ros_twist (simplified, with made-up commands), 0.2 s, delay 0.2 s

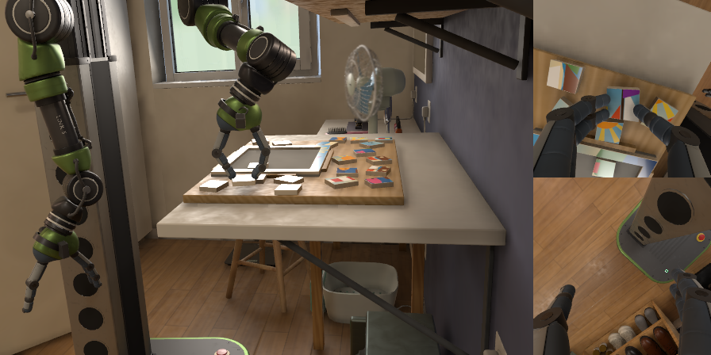R -104 -267 676, -8 11 -99, 67 74 3, 126, tips 0 -75 146, 12 74 147, -12 74 147. L 297 -225 919, 1 0 -100, -100 -5 -1, 31, tips 0 24 145, 12 -24 147, -12 -24 147. Base. Camera 422 -1253 1166, -7 97 -25, 100 6 -5

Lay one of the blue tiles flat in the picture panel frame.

right_twist: {linear: {x: 0.000, y: 0.000, z: 0.000}, angular: {x: 0.00, y: 0.00, z: 0.00}}
right_gripper: {position: 0.126}
right_thumb: {thumb_x: 0.000, thumb_y: 0.000, thumb_z: 0.000}
right_index: {index_x: 0.000, index_y: 0.000, index_z: 0.000}
right_middle: {middle_x: 0.000, middle_y: 0.000, middle_z: 0.000}
left_twist: {linear: {x: 0.097, y: 0.194, z: 0.032}, angular: {x: 0.00, y: -0.01, z: 1.02}}
left_gripper: {position: 0.016}
left_thumb: {thumb_x: 0.000, thumb_y: 0.000, thumb_z: 0.000}
left_index: {index_x: 0.000, index_y: 0.000, index_z: 0.000}
left_middle: {middle_x: 0.000, middle_y: 0.000, middle_z: 0.000}
cmd_vel: {linear: {x: 0.000, y: 0.000}, angular: {z: 0.00}}
